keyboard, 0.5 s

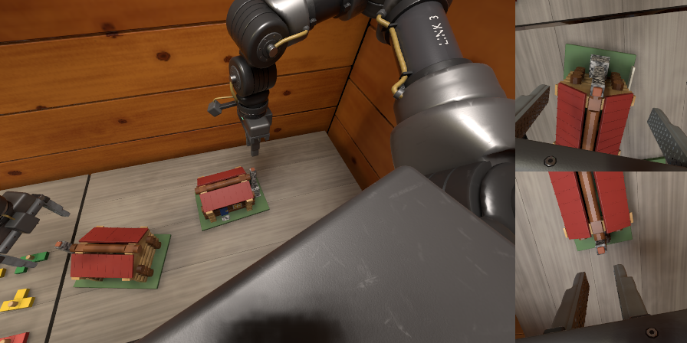R -14 429 384, -2 100 -1, -33 0 94, 29. L -499 492 157, 0 100 0, 9 0 100, 110. Base. Camera 1499, 0 82 57, 100 0 0

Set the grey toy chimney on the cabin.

esc
